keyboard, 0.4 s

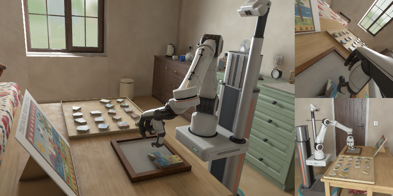R 38 475 901, -8 100 5, -59 -9 80, 27, tips 22 33 159, 23 100 160, 9 61 104, -14 57 93, -30 56 84. Base. Camera 529, 2 30 96, 100 -7 0

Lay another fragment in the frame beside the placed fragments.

> a89 w74 i1 q17 l1 thumb 1 -1 -3 index 0 2 -3 middle 0 0 2 ring 0 -1 1 little -1 1 1
